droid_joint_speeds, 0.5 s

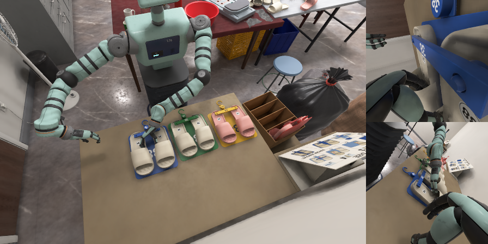R joints 33 76 -12 70 148 -110 -46, 466 -486 926, 1 1 -100, 25 97 2, 40, tips 12 13 104, 17 66 105, 3 66 106. L joints 85 2 -88 64 23 -42 27, 558 -220 842, 80 1 -60, -1 100 0, 47, tips 12 -12 104, 19 -69 105, 4 -73 105. Torso joints 221. Base. Camera 943 -167 1715, -48 16 -86, 32 95 0

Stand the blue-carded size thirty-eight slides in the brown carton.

[0.00, 0.00, 0.00, 0.00, 0.00, 0.00, 0.00, 0.51, 0.000, 0.000, 0.000, 0.000, 0.000, 0.000, 0.000, 0.000, 0.000, 0.13, 0.08, 0.00, 0.14, 0.17, -0.09, 0.01, 0.60, 0.000, 0.000, 0.000, 0.000, 0.000, 0.000, 0.000, 0.000, 0.000, -0.001, 0.000, 0.000, 0.000]
